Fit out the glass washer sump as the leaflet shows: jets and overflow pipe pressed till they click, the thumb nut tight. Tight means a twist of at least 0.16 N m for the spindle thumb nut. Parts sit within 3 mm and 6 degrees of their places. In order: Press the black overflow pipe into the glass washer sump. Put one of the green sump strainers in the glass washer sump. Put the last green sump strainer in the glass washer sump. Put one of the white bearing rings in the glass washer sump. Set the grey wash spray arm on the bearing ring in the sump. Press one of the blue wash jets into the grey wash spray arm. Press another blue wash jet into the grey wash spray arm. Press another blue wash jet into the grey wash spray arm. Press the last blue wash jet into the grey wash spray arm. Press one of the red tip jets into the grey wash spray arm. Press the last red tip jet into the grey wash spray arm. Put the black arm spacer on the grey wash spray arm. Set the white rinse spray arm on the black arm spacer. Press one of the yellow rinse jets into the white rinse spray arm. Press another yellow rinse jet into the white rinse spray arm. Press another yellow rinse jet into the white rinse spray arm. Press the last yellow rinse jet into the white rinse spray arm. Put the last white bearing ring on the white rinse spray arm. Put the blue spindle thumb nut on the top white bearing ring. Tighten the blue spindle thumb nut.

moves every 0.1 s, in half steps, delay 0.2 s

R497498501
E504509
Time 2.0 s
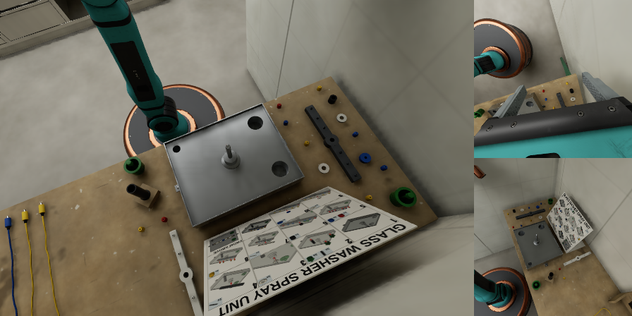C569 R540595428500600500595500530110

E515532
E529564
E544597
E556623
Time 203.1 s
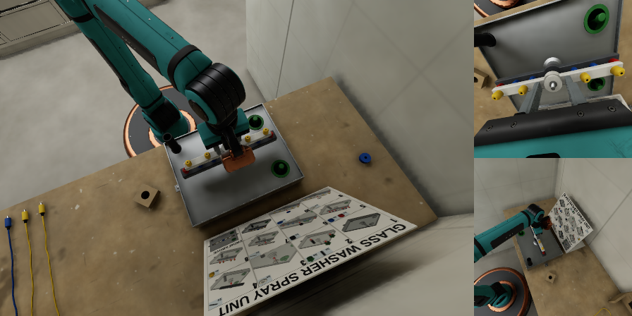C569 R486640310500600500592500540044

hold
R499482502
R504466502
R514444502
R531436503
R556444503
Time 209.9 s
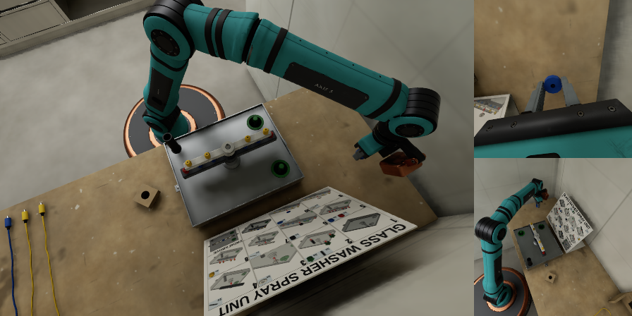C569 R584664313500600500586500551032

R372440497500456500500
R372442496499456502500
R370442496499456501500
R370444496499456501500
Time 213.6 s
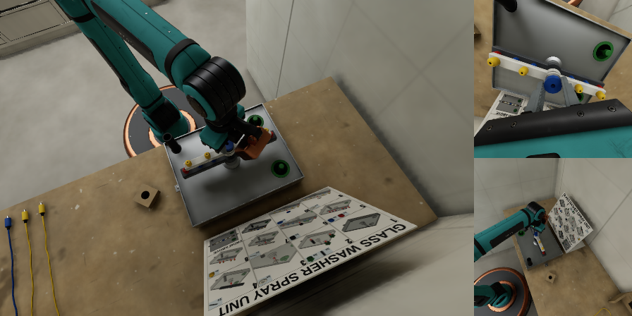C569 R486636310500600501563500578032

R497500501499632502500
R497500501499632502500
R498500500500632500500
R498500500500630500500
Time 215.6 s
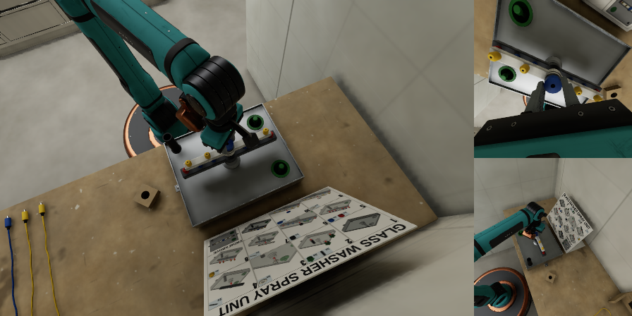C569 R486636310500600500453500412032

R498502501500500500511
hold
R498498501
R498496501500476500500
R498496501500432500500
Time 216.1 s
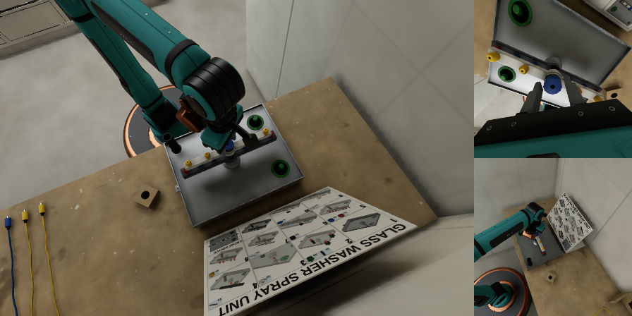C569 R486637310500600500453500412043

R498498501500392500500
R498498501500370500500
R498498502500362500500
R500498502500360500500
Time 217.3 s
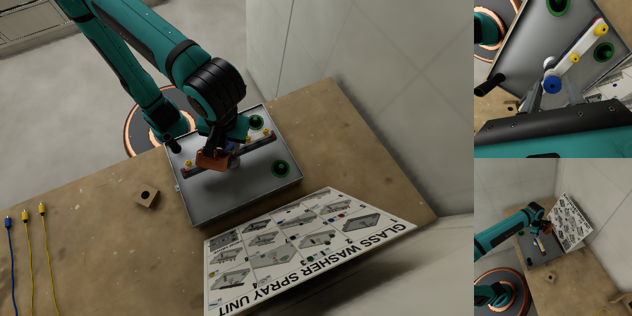C569 R486637310500600500599500488043

R499498502500360500500
R497498501500358500500
R499498502500358500500
R498498501500360500500
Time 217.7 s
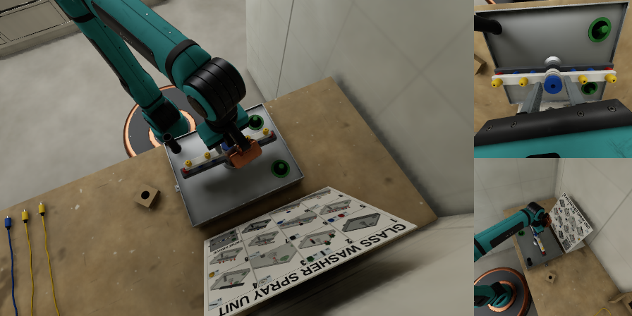C569 R486637310500600500576500564043

R498498501500360500500
R498498500500360500500
R498498502502360500500
R498498502502360500500
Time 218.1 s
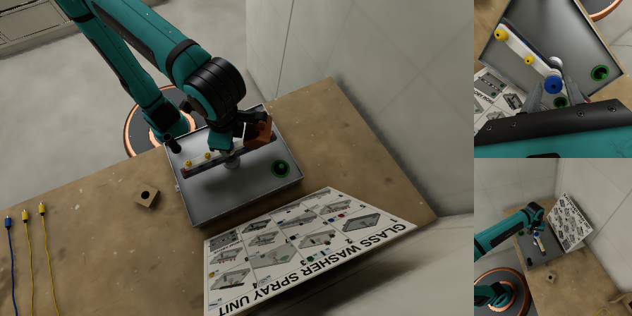C569 R486637310500600500505500600043

R499498502500358500500
R499498502500358500500
R499496501500358500500
R498498501500360500500
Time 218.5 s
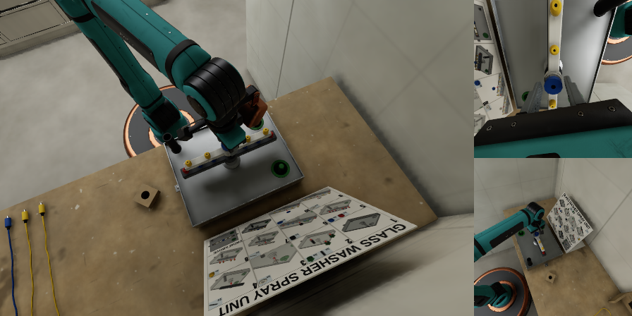C569 R486637310500600500430500571043

R498498501500360500500
R498498502500360500500
R498498502500384500500
R498498501500428500500
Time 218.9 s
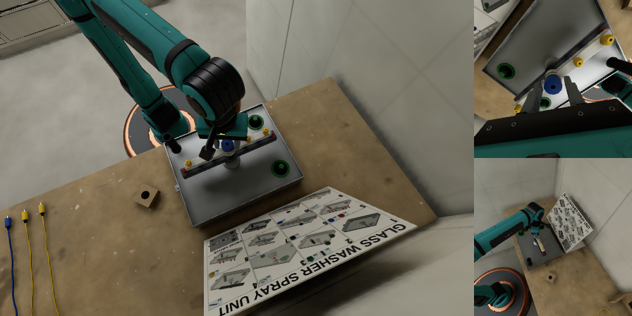C569 R486637310500600500400500497043

hold
R499498502499490502500
hold
hold
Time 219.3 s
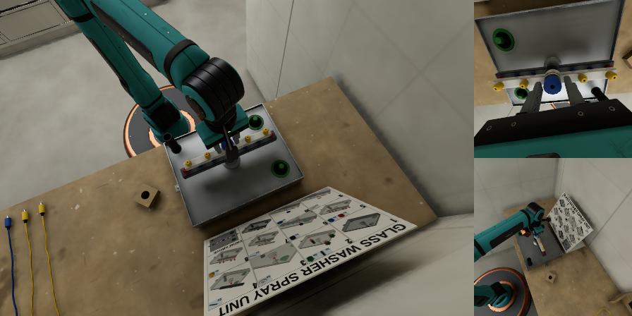C569 R486637310501600500414500448043

R499498502500500500460
R499496502500500500460
R499496502500500500460
hold
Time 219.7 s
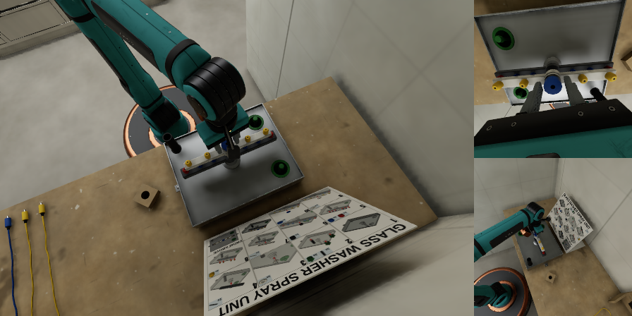C569 R486637310500600500415500447040

R497498501500508500500
R497498501500546500500
R497498501500590500500
R497498501500622500500
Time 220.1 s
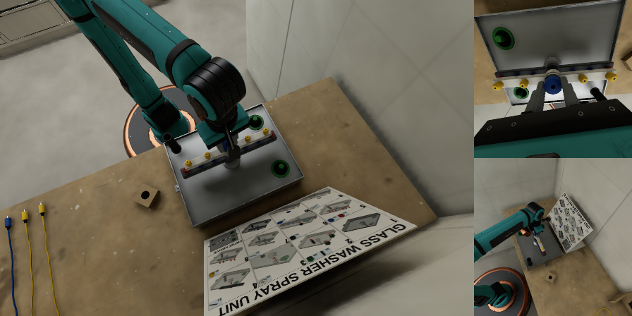C569 R486637310500600500415500448031

R497498501501636498500
R498498502500640498500
R498498500500642498500
R498498501499642498500
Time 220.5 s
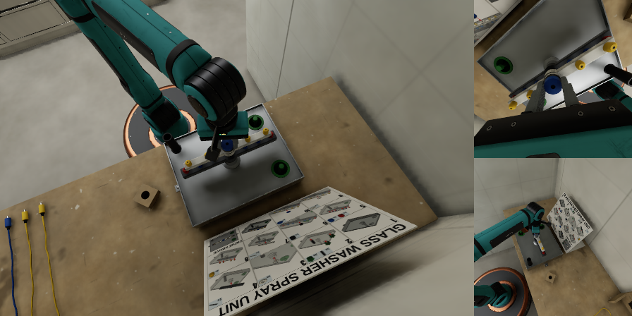C569 R486637310500600500400500505031

R498498501500640500500
R498498501500640500500
R499498502498640499500
R500498500498642499500
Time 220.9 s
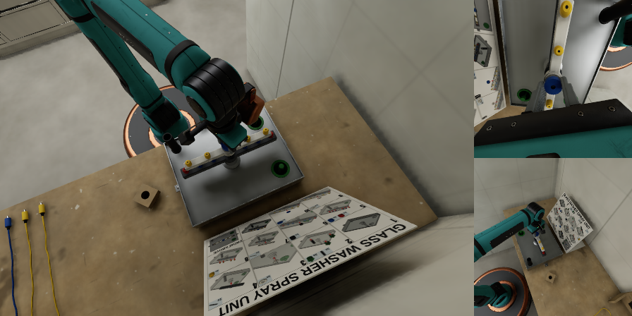C569 R485637310500600500436500577031

R500498500498642499500
R500498500498642500500
R500498500498640500500
R500498500498640501500
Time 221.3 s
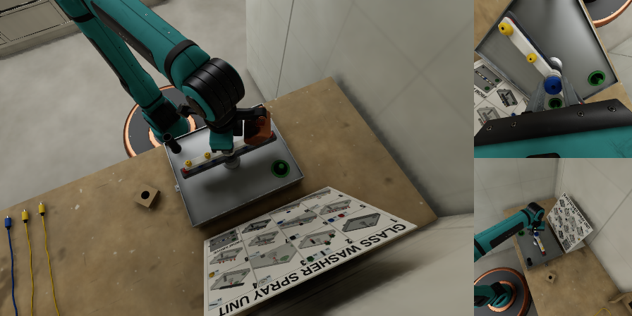C569 R485637310500600500513500599031

R500498500500640500500
R499498499500642500500
R500498497499642502500
R499498497499642502500
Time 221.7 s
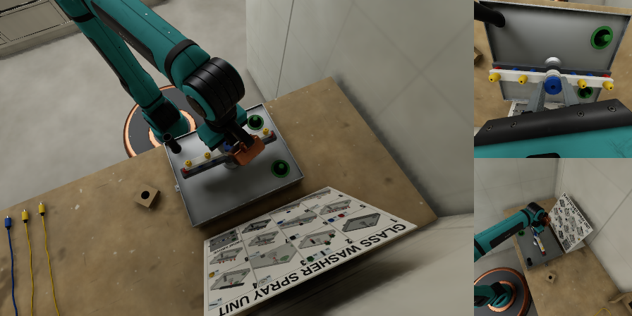C569 R486637310500600500581500558031

R498498498500640500500
R498498498498640500500
R498498498498642500500
R497498499498642501500
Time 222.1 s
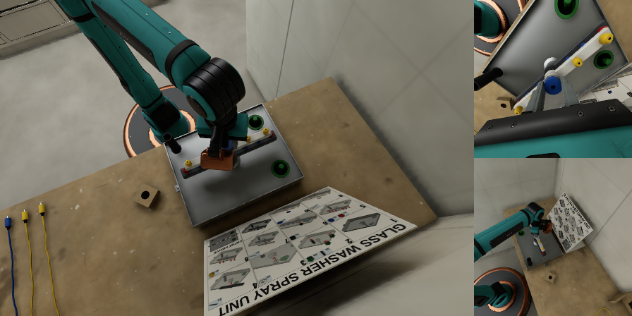C569 R486637310500600501598500480031

R496498498498642501500
R496498499499640501500
R497498498500640500500
R496498499500640500500
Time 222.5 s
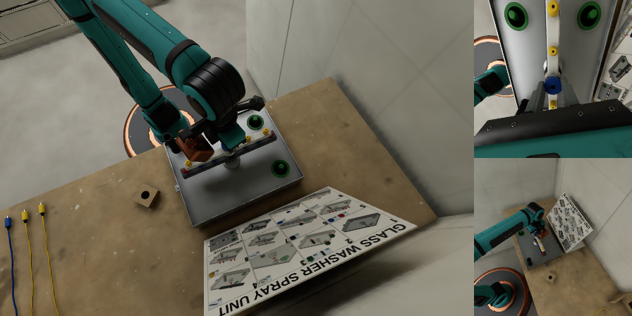C569 R486637310501600500551500414031

R496498499500634500500
R496498500500596502500
R496498501501552502500
hold
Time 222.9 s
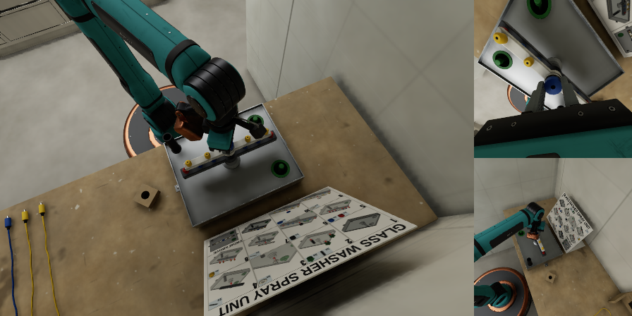C569 R486637310501600500473500404031

hold
hold
hold
R496498500500500500515
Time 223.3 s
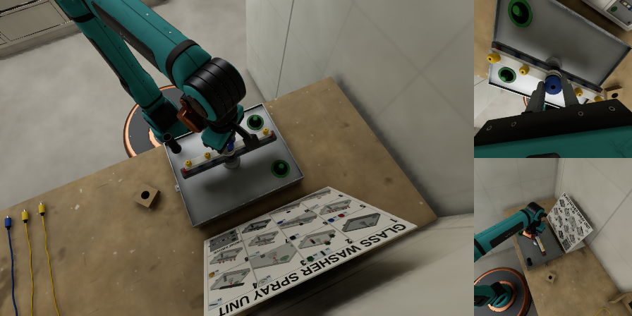C569 R486637310500600500452500412031

R496498500502500499512
hold
hold
R497498502
R499498503500498500500
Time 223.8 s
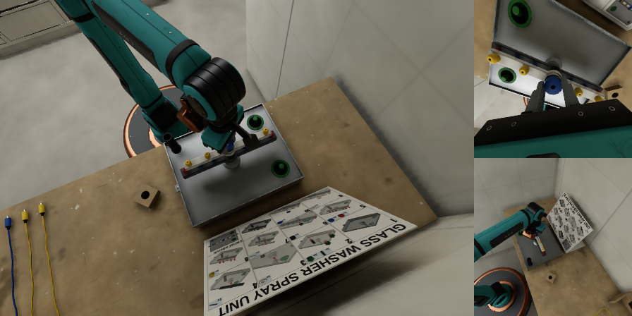C569 R486637310500600500452500413041

R499498503500474500500
R499498503500430500500
R498498501500392500500
R498498501500370500500
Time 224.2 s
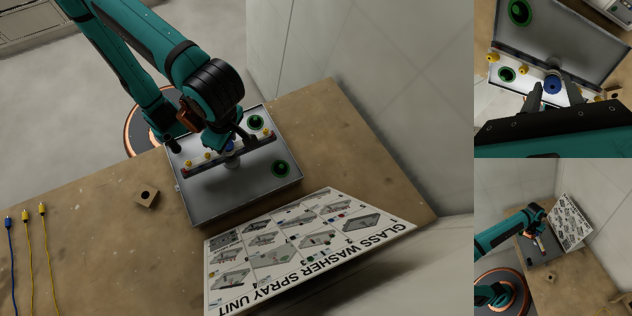C569 R486637310500600500455500411043

R498498502500362500500
R498498502498360500500
R498496502498358500500
R499496502498358499500
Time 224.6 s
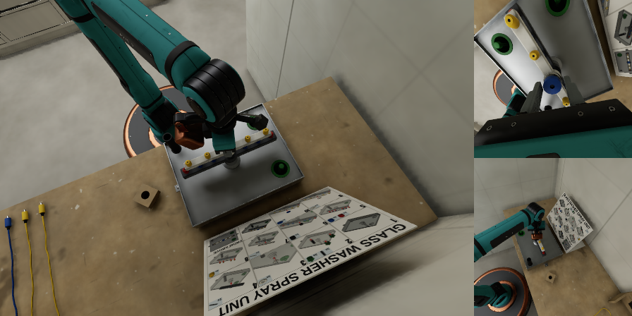C569 R486637310500600500521500402043

R499498502500360500500
R499498501500360500500
R498498501500360500500
R499498503500360500500
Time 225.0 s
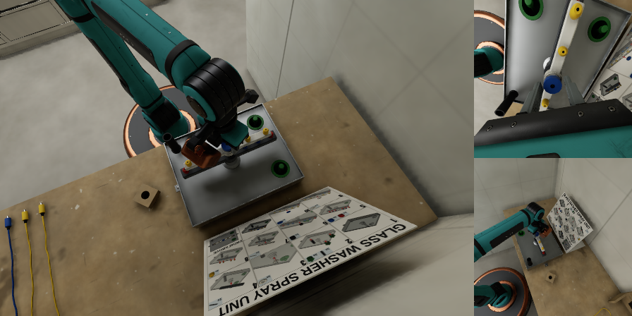C569 R486637310500600500586500449043

R498498502500358500500
R498498502500358500500
R498498501501360498500
R497498501501360498500
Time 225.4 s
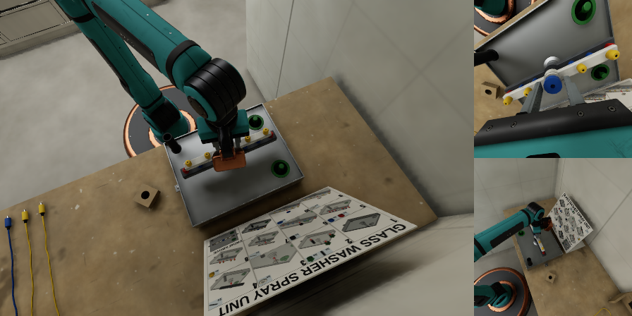C569 R486637310500600500596500528043

R499498502500360500500
R498498501500358500500
R499498503500360500500
R498498501500360500500
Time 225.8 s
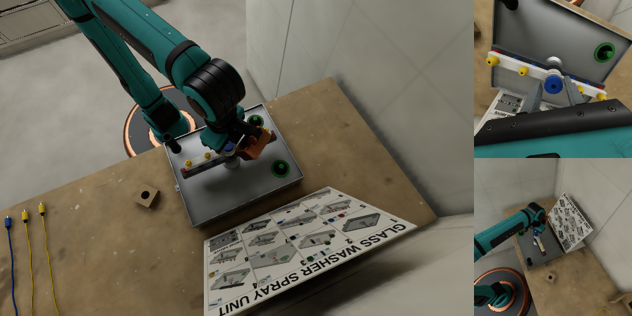C569 R486637310500600500545500589043

R498498502500360500500
R498498502500358500500
R499498502500358500500
R499496502502360501500
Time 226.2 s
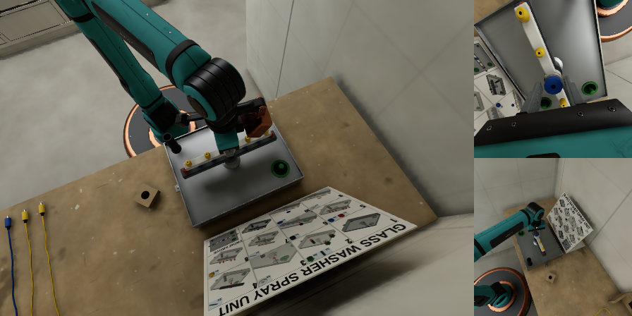C569 R486637310500600500465500594043

R499498501501360501500
R498498501500360500500
R498498501500360500500
R498498500500360500500
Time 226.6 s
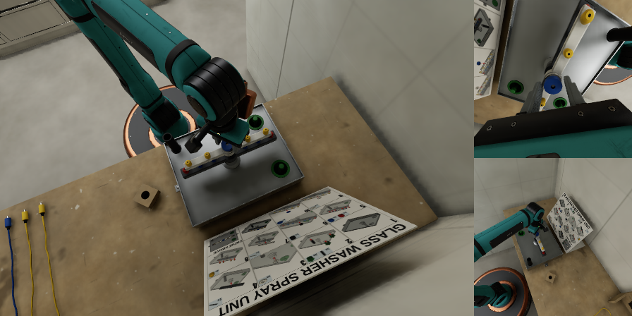C569 R486637310500600500407500538043

R498498502500384500500
R500498502500426500500
hold
hold
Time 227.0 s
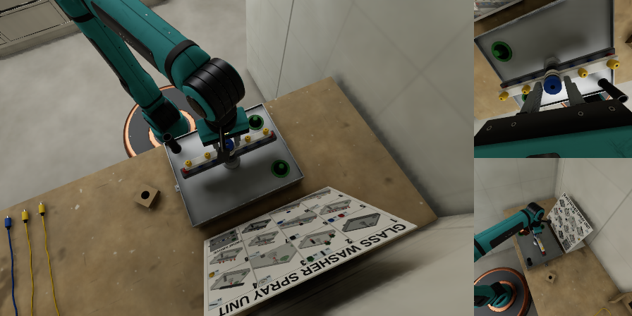C569 R486637310500600500408500461043

hold
hold
R497498501500500500460
R497498501500500500460
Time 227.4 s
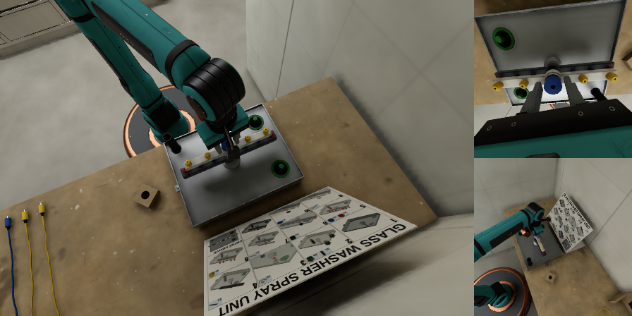C569 R486637310500600500415500448043

R497498501500500500460
R497498501500500500490
R497498501500508500490
R497498501500546500490
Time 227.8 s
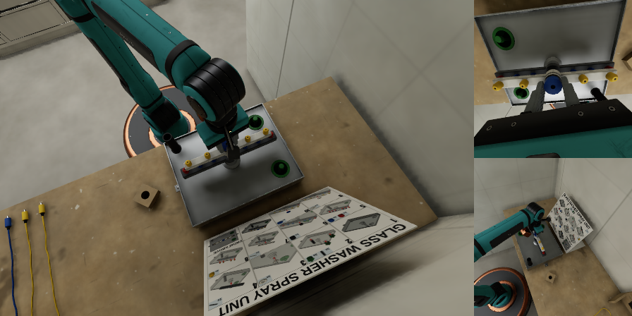C569 R486637310500600500415500447033

R497498501500590500500
R497498501500624500500
R497498501500636500500
R498498502500640500500
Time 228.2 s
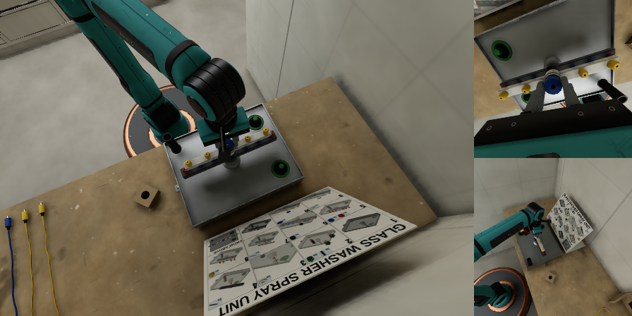C569 R486637310500600500403500476033

R498498502500642500500
R498498501500642500500
R498498501500642500500
R498498501500640500500
